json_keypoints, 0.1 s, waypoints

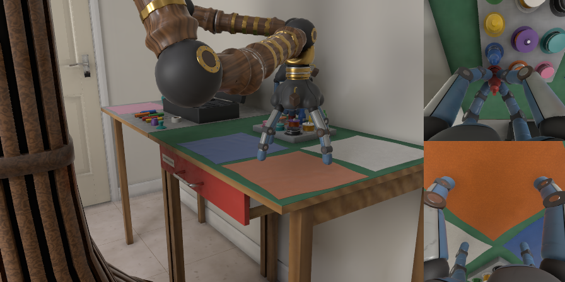R 513 -287 858, 0 0 -100, 0 100 0, 195, tips 0 -110 179, 109 0 179, 0 109 179, -109 0 179. L 775 32 881, 0 0 -100, -71 -71 0, 20, tips 0 20 178, 20 0 178, 0 -20 178, -20 0 178. Base. Camera -126 -1003 1134, 46 85 -26, 87 -48 -3
{"right": {"points": [512.8, -287.3, 978.2, 512.6, -394.8, 858.0, 512.6, -179.4, 858.4], "thumb": [0.0, -109.6, 178.9], "index": [109.4, 0.0, 179.0], "middle": [0.0, 109.4, 179.0], "ring": [-109.4, 0.0, 179.0]}, "left": {"points": [775.2, 31.8, 1000.6, 761.1, 17.8, 880.6, 789.4, 46.3, 880.7], "thumb": [0.0, 19.8, 177.9], "index": [19.5, 0.3, 178.2], "middle": [0.1, -19.9, 178.3], "ring": [-20.5, 0.0, 177.9]}, "base": [0.0, 0.0, 0.000]}

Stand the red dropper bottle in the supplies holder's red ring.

{"right": {"points": [512.4, -286.6, 978.1, 512.3, -394.3, 858.1, 512.2, -178.9, 858.2]}, "left": {"points": [775.6, 32.8, 996.2, 765.7, 22.5, 876.3, 784.6, 41.3, 876.1], "thumb": [0.0, 10.7, 173.8], "index": [7.4, 1.1, 172.1], "middle": [0.0, -6.6, 171.2], "ring": [-8.5, 0.0, 171.8]}}
